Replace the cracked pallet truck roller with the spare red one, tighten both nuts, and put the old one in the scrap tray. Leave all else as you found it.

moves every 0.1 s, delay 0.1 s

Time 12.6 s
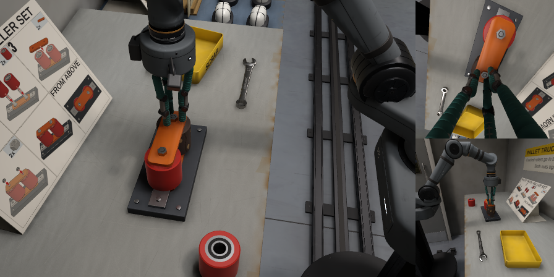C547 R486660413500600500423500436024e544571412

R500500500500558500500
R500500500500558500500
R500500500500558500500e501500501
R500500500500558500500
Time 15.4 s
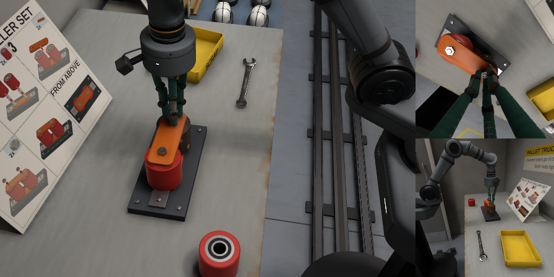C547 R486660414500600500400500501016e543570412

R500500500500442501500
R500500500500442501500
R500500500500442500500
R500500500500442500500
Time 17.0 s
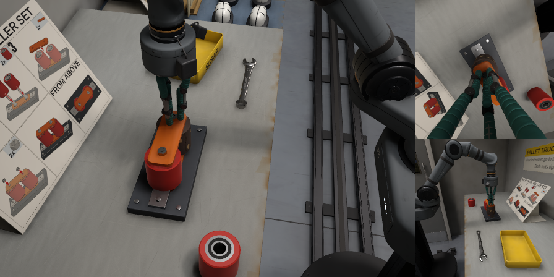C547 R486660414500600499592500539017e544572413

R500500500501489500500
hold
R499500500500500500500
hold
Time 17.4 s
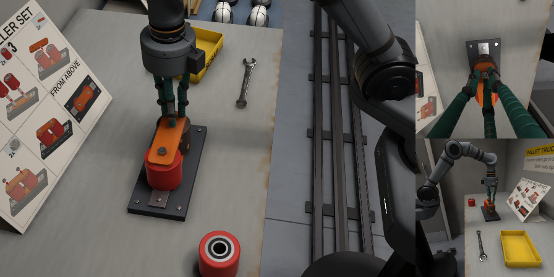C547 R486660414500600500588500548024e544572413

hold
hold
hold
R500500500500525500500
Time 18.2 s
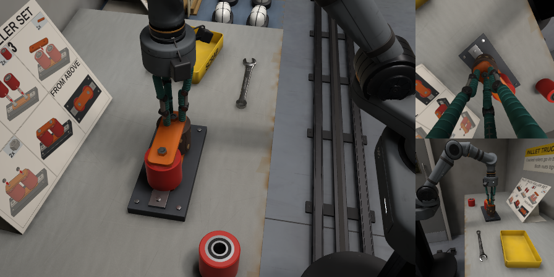C547 R486660413500600500595500468024e544572413

R500500500499558500500
R500500500499558500500
R500500501500558499500
R500500500500558499500e500502501
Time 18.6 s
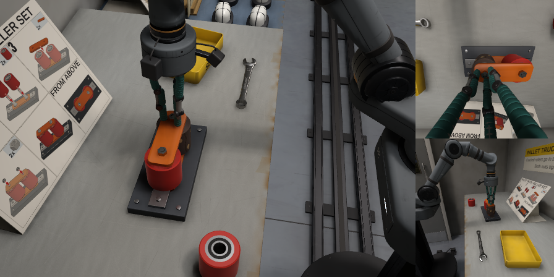C547 R486660414500600500535500406024e544571413

R500500499500558500500
R501500500500558500500
R500500500500558500500
R499500500500557500500
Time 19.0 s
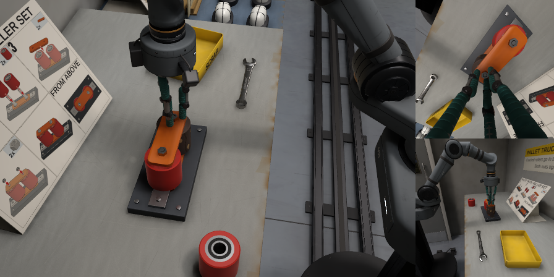C547 R486660414500600500449500414024e544571413

R500500500500558500500
R501500500500558500500
R500500500500558500500
R499500500500558500500
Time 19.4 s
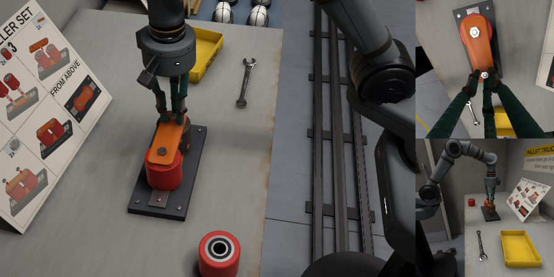C547 R486660414500600500400500497024e544570412

R500500500500558500500e501501501
R500500499500558500500
R500499500500558500500
R500500500500558500500
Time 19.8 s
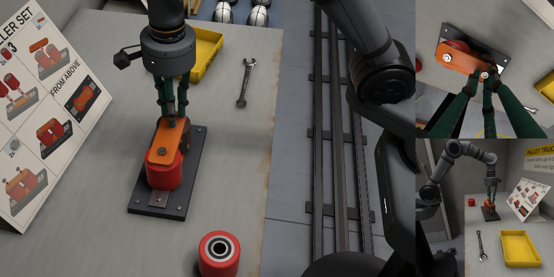C547 R486660414500600500427500568024e544570412

R500501500500558500500
R500500500500558500500
R500499500500553500486
R500500500500533499500
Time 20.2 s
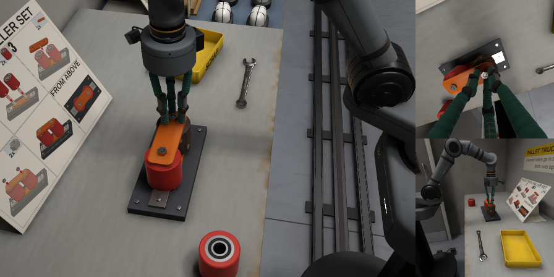C547 R486660414500600500505500600024e544569410

hold
R500500500500501500500
R500500500
R500500500500500500500
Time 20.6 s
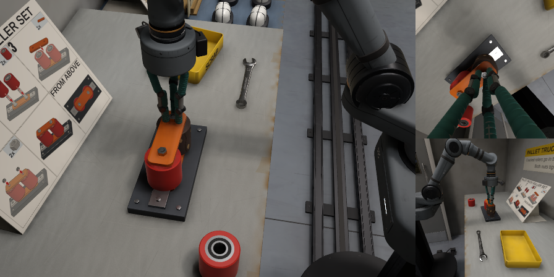C547 R486660414500600500515500599016e543569410

R500500500500500500494
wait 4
R500500500500475500500
R500500500500450500500
R500500500500443501500
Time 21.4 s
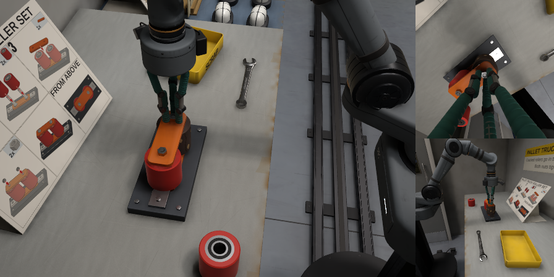C547 R486660414500600500488500599016e543569410

R500500500500443501500e502503505
R500500500500442500500
R500500500500442500500
R500500500500442501500
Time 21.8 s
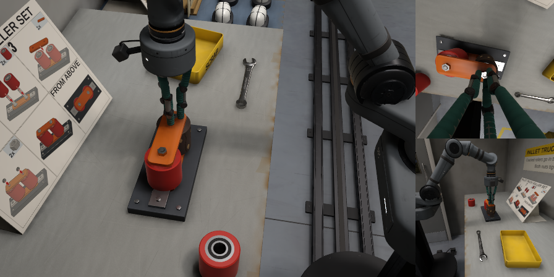C547 R486660414500600500410500544016e543570412

R500500500500442501500
R500500500500442500500
R500500500500442500500
R500500500500442500500
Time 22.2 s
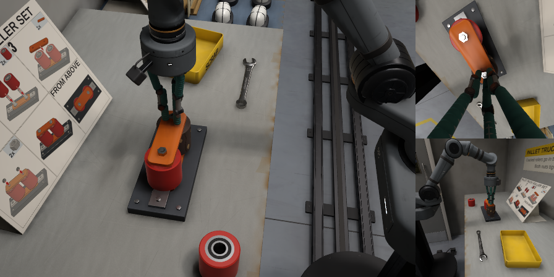C547 R486660414500600500405500468016e544570412

R500500500500442500500
R500500500500442500500
R500500500500442501500
R500500500500442501500
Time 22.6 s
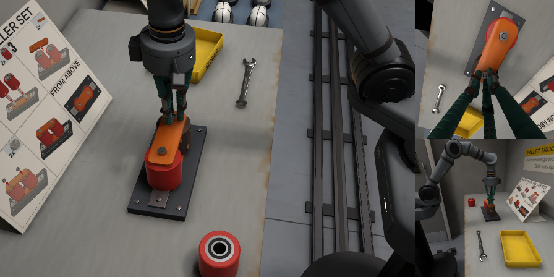C547 R486660414500600500477500403016e544571412

R500500500500442500500
R500500500500442500500
R500500500500442500500e501504503
R500500500501442500500
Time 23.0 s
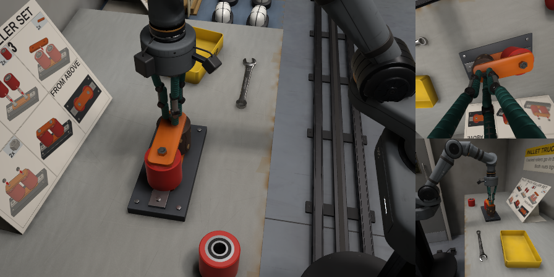C547 R486660414500600500561500421016e544572413

R500500500500442501500
R500500500500442500500
R500500500501442500500
R500500500500442501500
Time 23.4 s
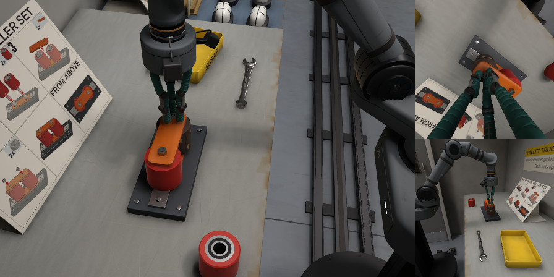C547 R486660414500600500599500487016e544572413

R500500500500446501510
R500500500500467500508
R500500500501489500500
hold
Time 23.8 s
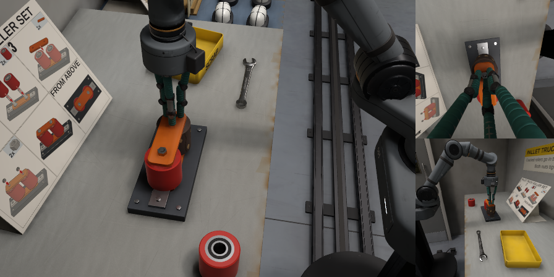C547 R486660414500600500588500548023e544572413

hold
hold
R500500500499525500500
R500500500499550500500
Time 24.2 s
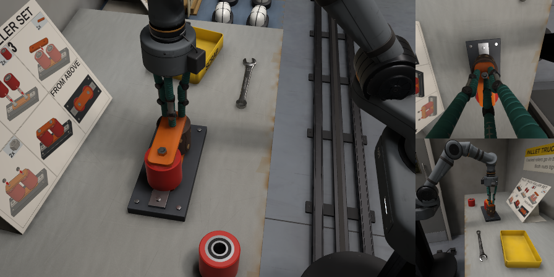C547 R486660414500600500590500543024e544572413

R500500500500558500500
R500500500500558499500e501502501
R500500500500558499500
R500500500500558500500
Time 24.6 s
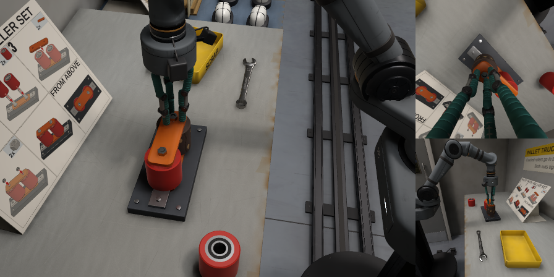C547 R486660414500600500586500448024e544572413

R500500499500558500500
R500500500500558500500
R499500500500558500500
R500500500500558500500
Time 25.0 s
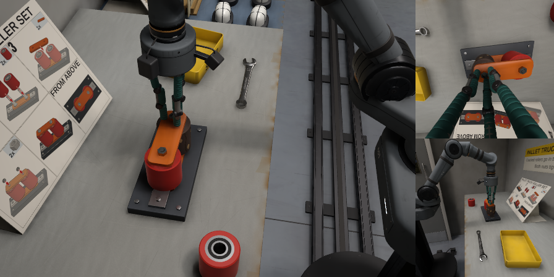C547 R486660414500600500524500403024e544571413

R500500500500557500500
R500500500500557500500e501501501
R500500500499558500500
R500500501499558500500
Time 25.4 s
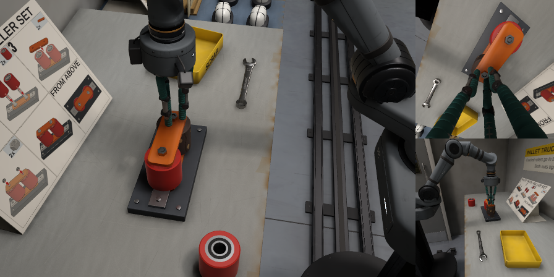C547 R486660413500600500440500420024e544571413

R500500500500558500500
R500500499500558500500
R500500500500558500500
R500500500500558500500
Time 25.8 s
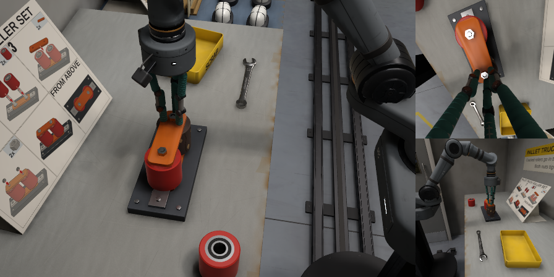C547 R486660414500600500400500508024e544570412

R500500500500558500500
R500500499500558499500e500501500
R500500500500558499500
R500500501500558500500
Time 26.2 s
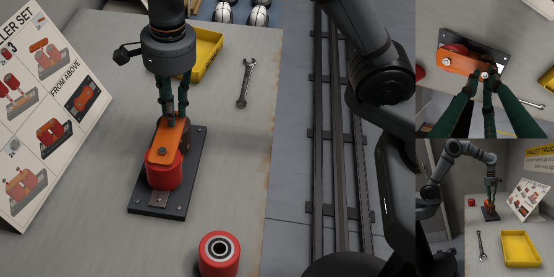C547 R486660413500600500435500576024e543570412

R500500500500558500500
R500500499500554500486
R500500499500533500500
R500500500500511500500
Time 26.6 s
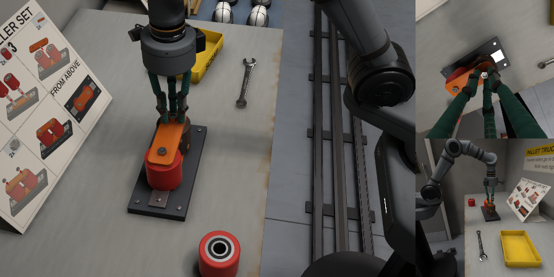C547 R486660413500600500514500599018e544569411

hold
hold
hold
R500500500500499500494
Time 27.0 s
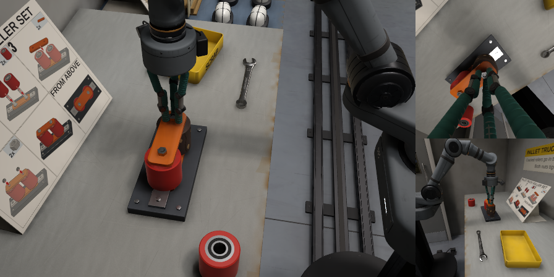C547 R486660414500600500515500599016e544569410

hold
hold
hold
hold
R500500500500476500500
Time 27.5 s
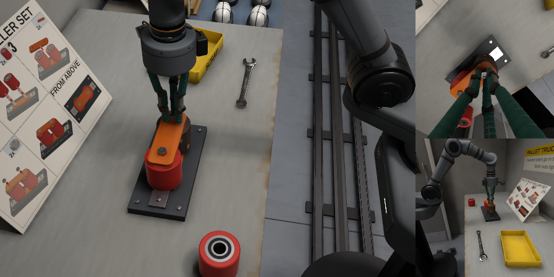C547 R486660414500600500514500599016e544569411

R500499500500451500500
R500499500500442500500
R500499500500442500500
R500499500500442501500
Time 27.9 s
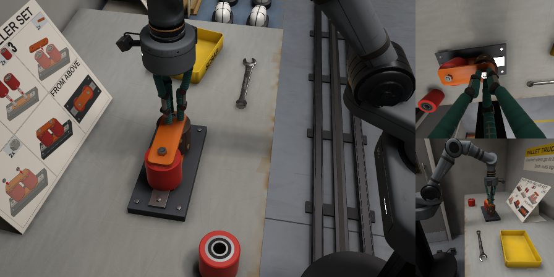C547 R486660414501600500429501571016e543569411

R500499500500442501500
R500499500500442501500
R500499500500442501500e502503504
R500499500500442501500
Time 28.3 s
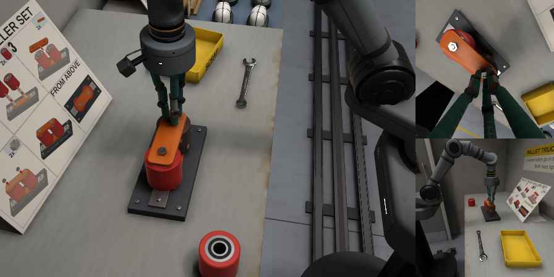C547 R486660414500600500400500500016e544570412

R500499500500442500500
R500499500500442500500
R500499500500443501500
R500499500500442501500
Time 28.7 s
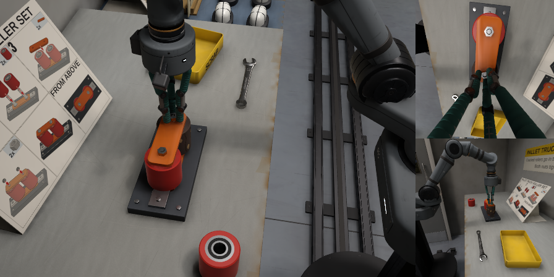C547 R486660414500600500437500423016e544571412

R500499500500442500500
R500499500500442500500
R500499500500442501500
R500499500500442501500
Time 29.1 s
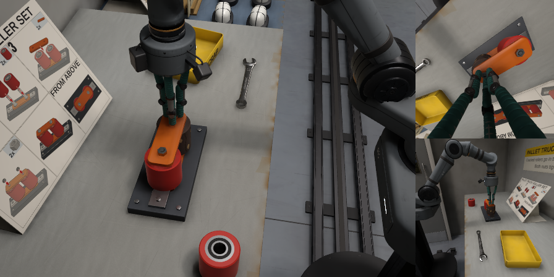C547 R486660414500600500521500402016e544571413

R500499500501442500500
R500499500501442500500
R500499500500442501500
R500499500500442501500
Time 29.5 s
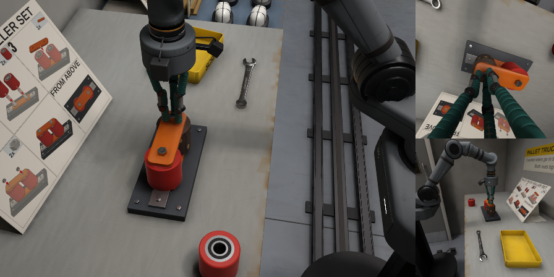C547 R486660414500600500589500455016e544571413

R500499500500442500500e501503502
R500499500501442500500
R500499500500446501510
R500500500500467501508
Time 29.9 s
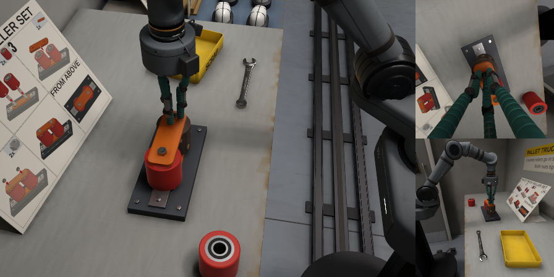C547 R486659414500600500592500539016e544572414

R500500500500489500500
hold
hold
hold
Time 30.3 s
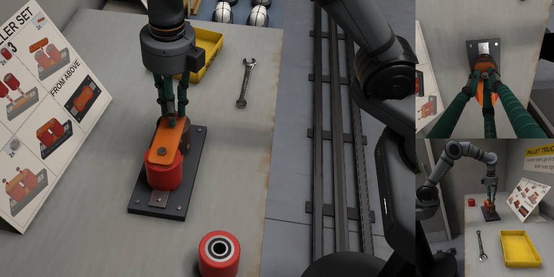C547 R486659414500600499588500548024e544572414

R500500500500525500500
R500500500500550500500
R500500500500558500500
R500500500500558500500
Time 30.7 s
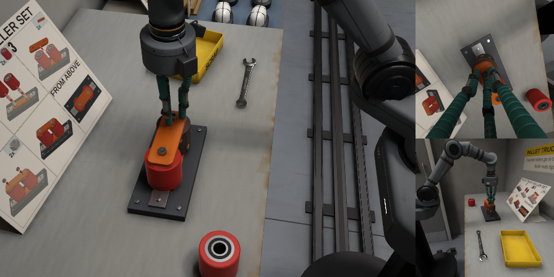C547 R486659414500600500600500490024e544571413

R500500500500558499500e500502501
R500500500500558499500
R500500500500558500500
R500500500500558500500
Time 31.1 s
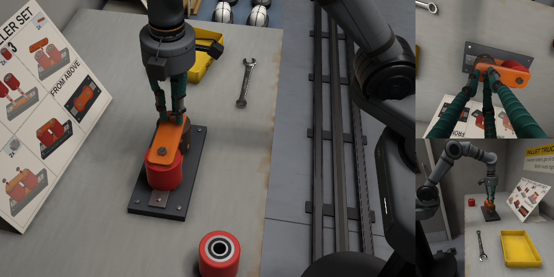C547 R486659414500600500555500416024e544571413

R500500499500558500500
R500500500500558500500
R500500500500558500500
R500500500500558500500
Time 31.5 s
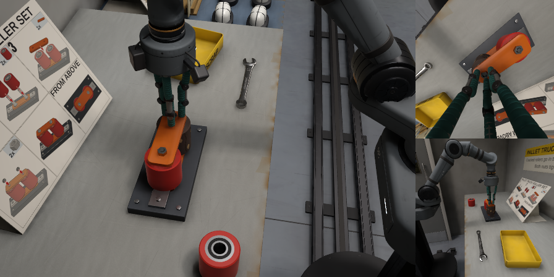C547 R486659414500600500469500405024e544571412

R500500500500557500500e501501501
R500499500500557500500
R500499501500558500500
R500500500499558500500
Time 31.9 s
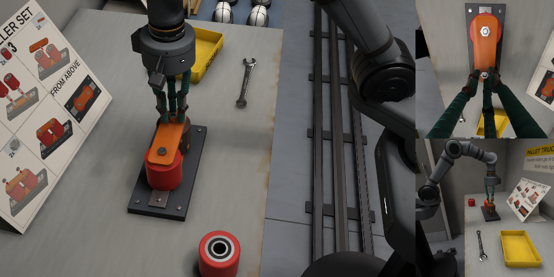C547 R486659414500600500407501464024e544571412

R500501499500558500500
R500500500500558500500
R500500500500558500500
R500500500500558500500
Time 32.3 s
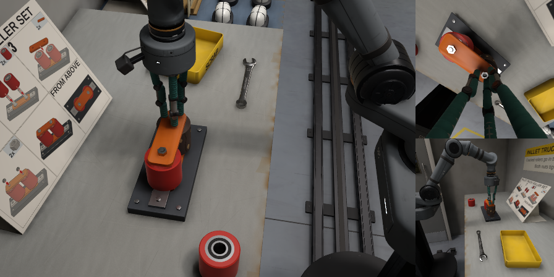C547 R486659414500600500420500560024e544570411

R500500500500558500500e500500500
R500500500500558500500
R501500500500558499500
R500500499500554499486
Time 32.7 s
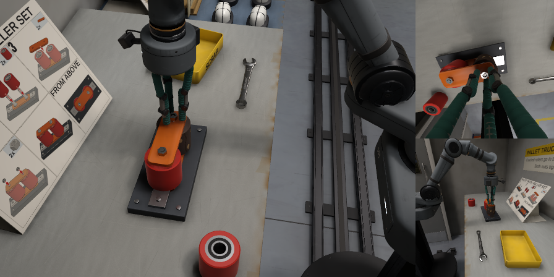C547 R486659414500600500485500599024e544569411

R499500499500533500500
R500500500500511500500
hold
hold
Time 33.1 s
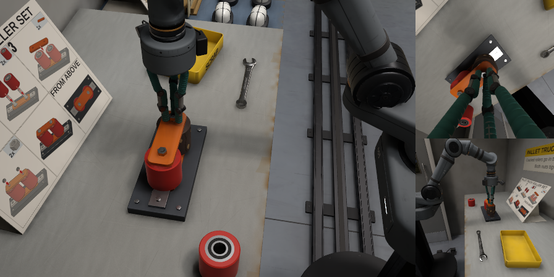C547 R486660414500600500515500599016e543569410

R500499500500500500493
R500499500500500500504
hold
hold
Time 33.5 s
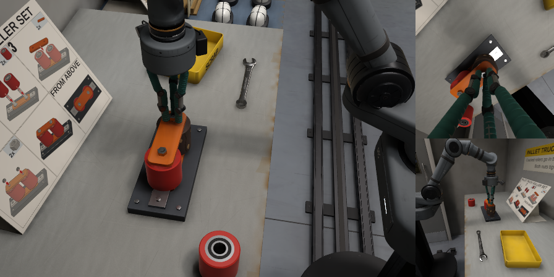C547 R486660414500600500515500599016e543569410

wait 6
R500498500500477500492
R500498500500453500500
R500498500500446501500
R500498500500446501500
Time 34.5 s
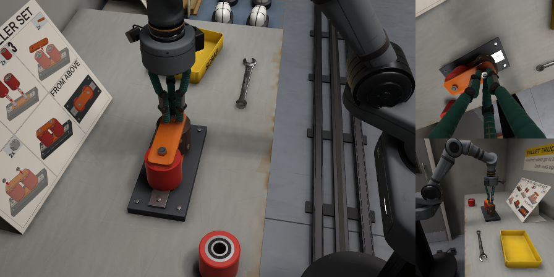C547 R486659414500600500460500592016e543569411

R500498500500446501500
R500497500500446501500
R500497500500446501500e502503504
R500497500500445501500
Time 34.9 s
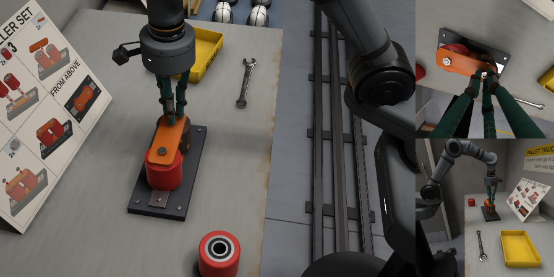C547 R486659414501600500409501542016e544570412

R500497500500445501500
R500497500500446501500
R500497500500446501500
R500496500500446501500
